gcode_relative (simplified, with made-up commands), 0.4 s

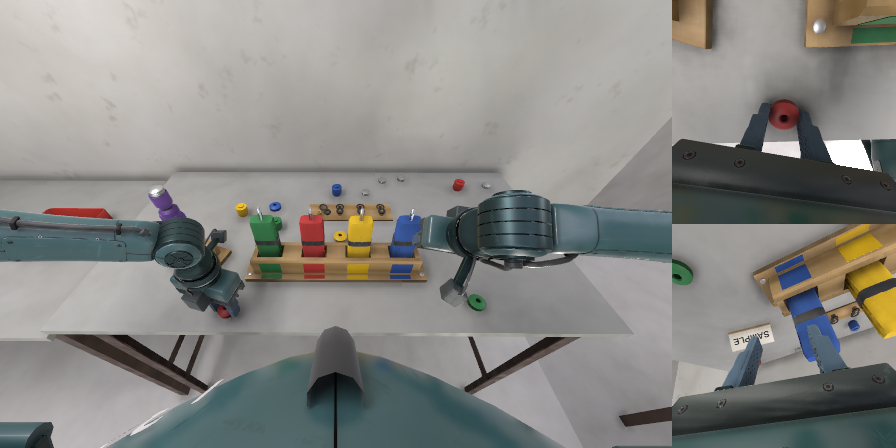R 410 -188 148, 58 -1 -81, 14 99 9, 56. L 347 233 14, 0 0 -100, -27 -96 0, 34. Base. Head 0 45. Camera 110 0 500, 71 0 -71, 0 -100 0

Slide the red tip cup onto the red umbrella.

T1 G91 G1 X-31.8 Y-80.3 Z-42.3 A4.5 B23.1 C-20.3 S56.5
T2 G91 G1 X-0.2 Y0.0 Z3.7 A0.0 B0.0 C0.0 S1.3
